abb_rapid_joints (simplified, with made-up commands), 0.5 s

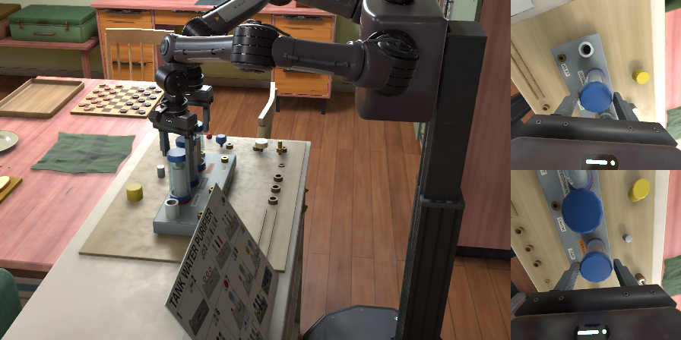R joints 107 1 -127 62 -64 32 70, 592 -40 186, 0 0 -100, 99 -12 0, 66. L joints 103 19 -117 69 -73 20 28, 593 140 186, 0 0 -100, 93 -37 1, 65. Torso joints 838. Base. Camera 179 1505 922, 13 -86 -49, -99 -15 0
T_ROB_R: MoveAbsJ [107.3,0.9,-127.4,62.3,-63.8,31.7,70.5], v10, fine, tool0;
T_ROB_R: g_MoveTo 65.7;
T_ROB_L: MoveAbsJ [103.3,18.6,-116.6,68.6,-73.1,19.5,28.4], v10, fine, tool0;
T_ROB_L: g_MoveTo 65.2;
Set_torso [838.3];
Set_base [0.0,0.0,0.0];

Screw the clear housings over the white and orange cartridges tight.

T_ROB_R: MoveAbsJ [107.6,0.7,-127.9,62.5,-63.4,32.2,5.2], v10, fine, tool0;
T_ROB_L: MoveAbsJ [103.3,18.5,-116.5,68.5,-73.4,19.3,94.4], v10, fine, tool0;
Set_torso [837.3];
